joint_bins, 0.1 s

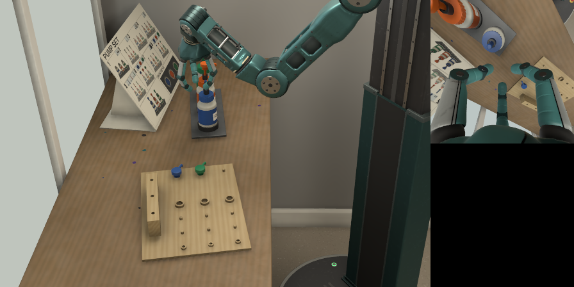R joints 49 32 98 -36 -105 -137, 333 -396 196, -2 0 -100, 35 94 -1, 38, tips 0 -27 153, 24 14 153, -24 14 153. Torso joints 779. Base. Camera 1084 1072 1094, -40 -73 -56, -86 51 -5

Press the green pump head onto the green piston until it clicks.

119 120 134 130 132 128 67 128 128 128 128 128 128 128 128 128 128 128 128 128
